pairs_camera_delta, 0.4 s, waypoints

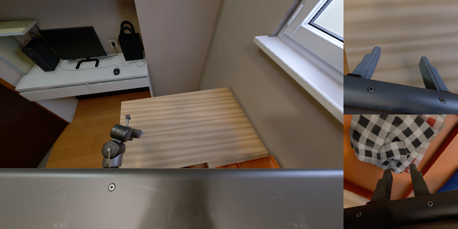R 536 400 629, 7 54 84, -61 69 -39, 32. L -234 114 752, 3 13 99, 98 17 -5, 70. Base. Head 0 58. Camera 844, 0 -53 -85

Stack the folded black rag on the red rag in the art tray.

R: position x=+3 y=+32 z=+36 rotation rx=+1.6 ry=+4.1 rz=+14.1 grip=-3 | L: position x=+0 y=+0 z=+0 | base forward=+0 left=+0 turn_left=+0.0
